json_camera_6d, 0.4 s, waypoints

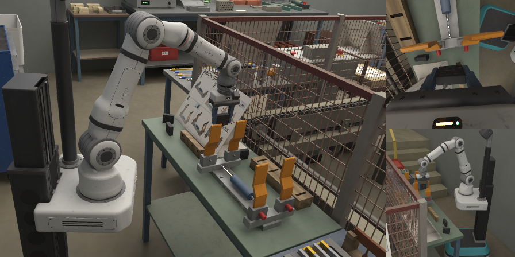R 112 -32 1426, -9 88 47, -92 11 -39, 56. Base. Camera 1657, 9 -88 -46
{"arm": {"position": [0.112, -0.032, 1.426], "rotation": [0.391, 0.465, -0.794, -0.916, 0.112, -0.385], "gripper": 0.056}, "base": [0.000, 0.000, 0.000]}

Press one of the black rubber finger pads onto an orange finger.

{"arm": {"position": [0.179, -0.072, 1.369], "rotation": [0.457, 0.453, -0.766, -0.885, 0.148, -0.441], "gripper": 0.046}, "base": [0.000, 0.000, 0.000]}
